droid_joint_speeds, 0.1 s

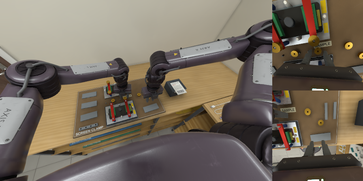R joints 113 47 -121 125 -70 5 -17, 386 -188 119, 0 0 -100, 1 -100 0, 27. L joints 93 -1 -114 71 -68 10 148, 500 -38 47, 0 0 -100, -26 -97 0, 39. Torso joints 772. Base. Camera 127 -22 623, 57 -16 -81, -27 -96 0

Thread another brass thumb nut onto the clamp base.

[0.00, 0.00, 0.00, 0.00, 0.00, 0.00, 0.00, 0.75, -0.12, -0.03, -0.06, -0.10, 0.08, -0.06, -0.04, 0.64, 0.000, 0.000, 0.000, 0.00]
